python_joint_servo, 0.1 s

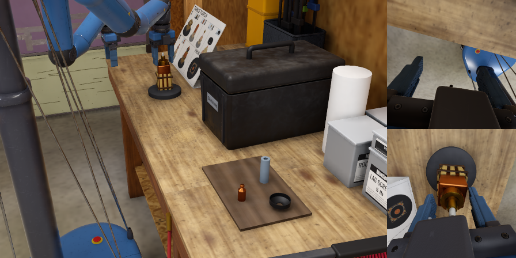R joints -51 46 49 0 -95 135, 460 255 146, 0 0 -100, -99 -11 0, 58. L joints 46 -9 124 0 -114 -46, 281 422 122, 1 1 -100, 0 -100 -1, 94. Torso joints 803. Base. Camera -49 -1381 728, 32 82 -47, 93 -37 -1
right.servo_j([-0.891, 0.799, 0.853, 0.002, -1.653, 2.350])
right.gripper.move(0.058)
left.servo_j([0.801, -0.154, 2.167, 0.000, -1.994, -0.802])
left.gripper.move(0.094)
torso.move(0.803)
base.move(0.000, 0.000, 0.000)

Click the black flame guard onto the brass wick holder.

right.servo_j([-0.892, 0.796, 0.921, 0.002, -1.717, 2.352])
